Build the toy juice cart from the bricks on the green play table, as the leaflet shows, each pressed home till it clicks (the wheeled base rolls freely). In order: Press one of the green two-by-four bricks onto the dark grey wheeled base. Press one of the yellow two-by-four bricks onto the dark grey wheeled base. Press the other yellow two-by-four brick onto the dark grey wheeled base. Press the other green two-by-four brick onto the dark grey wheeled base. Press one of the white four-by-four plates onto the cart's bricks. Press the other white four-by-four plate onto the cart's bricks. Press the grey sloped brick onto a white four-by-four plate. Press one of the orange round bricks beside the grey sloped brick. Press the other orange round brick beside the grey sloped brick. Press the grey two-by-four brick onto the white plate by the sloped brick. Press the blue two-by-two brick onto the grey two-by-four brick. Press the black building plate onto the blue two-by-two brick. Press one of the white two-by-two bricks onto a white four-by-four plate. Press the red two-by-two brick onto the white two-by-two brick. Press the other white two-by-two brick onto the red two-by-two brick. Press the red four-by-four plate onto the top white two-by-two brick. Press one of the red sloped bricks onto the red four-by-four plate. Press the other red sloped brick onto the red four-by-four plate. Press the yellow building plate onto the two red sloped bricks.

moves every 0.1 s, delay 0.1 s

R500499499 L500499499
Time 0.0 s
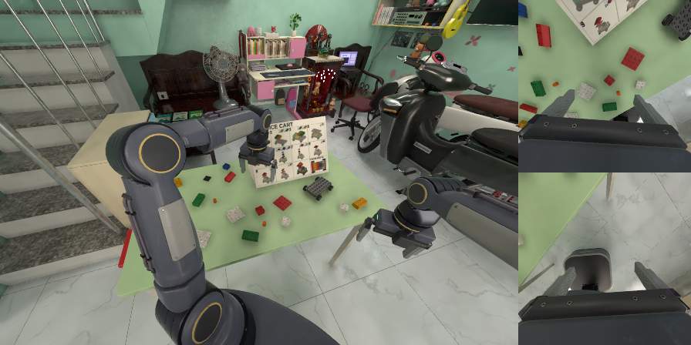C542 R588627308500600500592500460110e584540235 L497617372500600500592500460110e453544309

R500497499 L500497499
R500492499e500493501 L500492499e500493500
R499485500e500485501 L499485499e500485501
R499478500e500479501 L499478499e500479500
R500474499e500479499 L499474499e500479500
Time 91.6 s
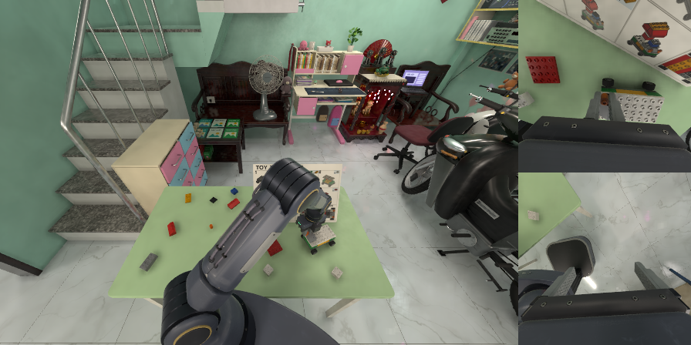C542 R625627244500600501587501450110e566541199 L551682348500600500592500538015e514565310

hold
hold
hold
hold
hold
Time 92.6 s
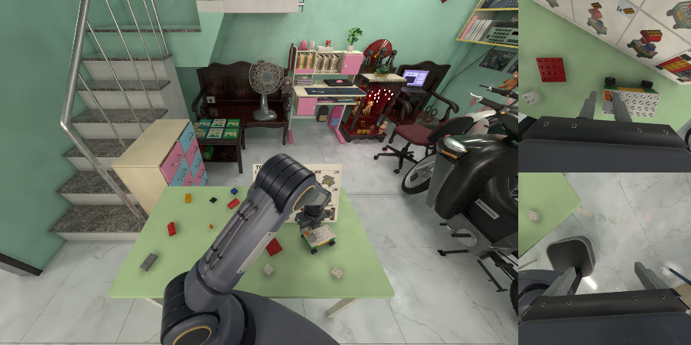C542 R625627243500600501587501450110e566541199 L546673349500600500592500538030e508558309

L440485508
L434495509
L433501508500501500500
L432504508
L435506508
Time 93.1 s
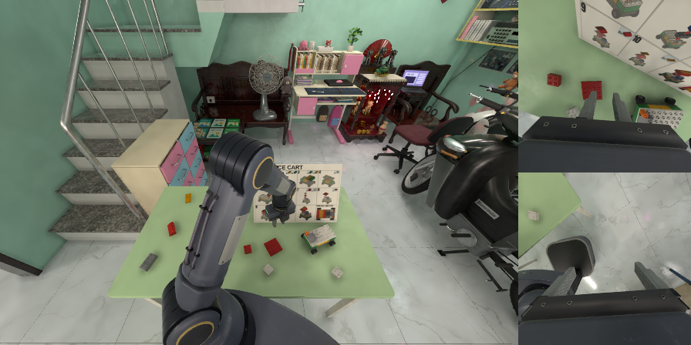C542 R625627244500600501587501451110e566541199 L514670353501600500593499536030e488549312

L433508509499501501500
L433509508
L435510508500501500500
L436511508
L434513508500501500500
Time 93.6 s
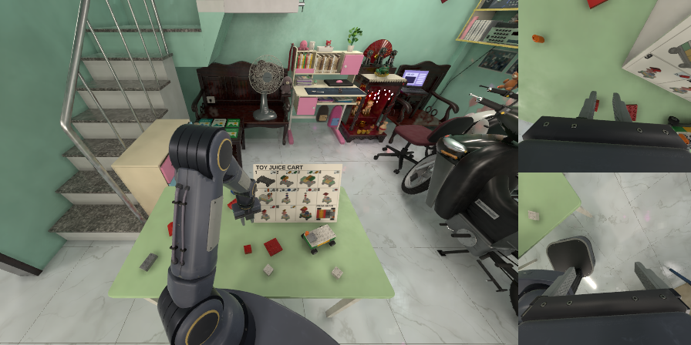C542 R625627244500600501587501450110e566541199 L476676358500600500594500535030e469549319

L435514508
L436515508
L436516508501501501500
L444516507
L458515506
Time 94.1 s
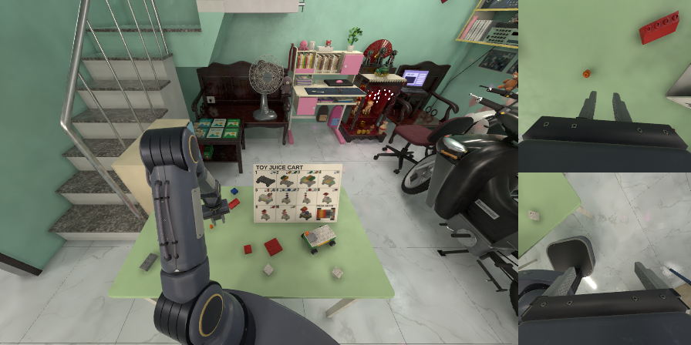C542 R625627244500600501587501450110e566541199 L445684362500600500594500533030e451555326

L472512503
L488506500
L497501500500500500500
hold
hold
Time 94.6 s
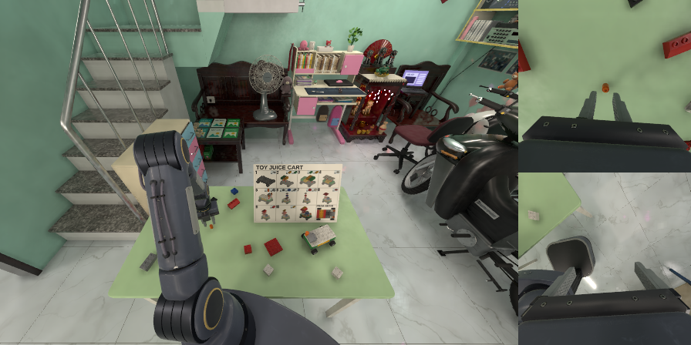C542 R625627243500600501587500450110e566541199 L440687363500600500594500533030e447558328

L501511499
L501521499
L500523499
L499516499
L500508499
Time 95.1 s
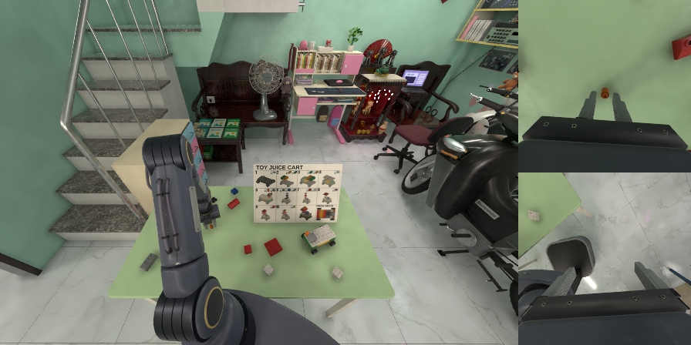C542 R625627243500600500587500450110e566541199 L440695363500600500594500533030e446564334

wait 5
L500500499
hold
hold
L500499499
hold
hold
L500499499500500500477
hold
hold
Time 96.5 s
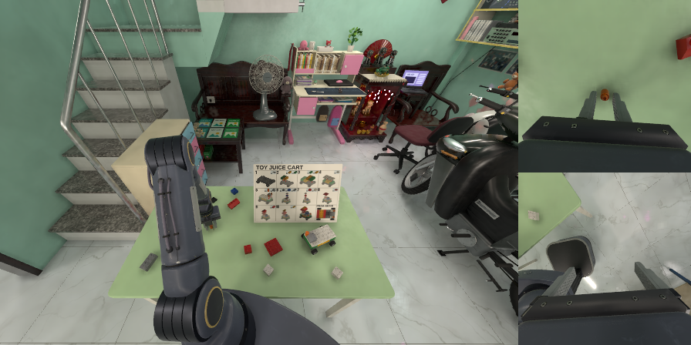C542 R625627243500600500587500450110e566541199 L440696363500600500594500533028e447564334

hold
hold
hold
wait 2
L503490499
L510479497
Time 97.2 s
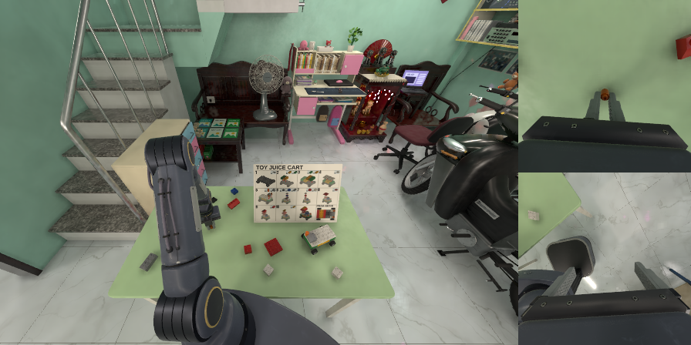C542 R625627243500600500587500450110e566541199 L441695362500600500594500533015e447563333

L528474492
L547475487
L559478485
L563481484500499500500
L563484484
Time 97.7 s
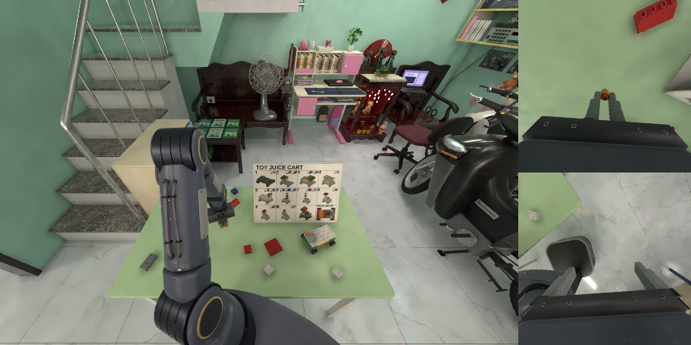C542 R625627244500600500587500450110e566541199 L468682356500600500594500534015e462553324

L563485483500499500500
L564486483
L565487483
L564489484500499499500
L564490484
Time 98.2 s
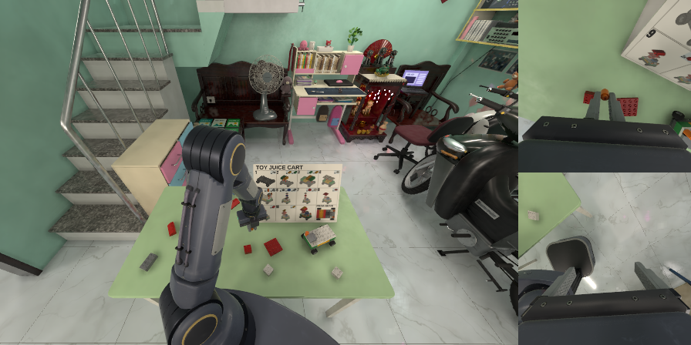C542 R625627244500600500587500450110e566541199 L498676349499600500594500535015e483549314

L563491483
L564491483500499500500
L564492483
L566493483500499499500
L564496483
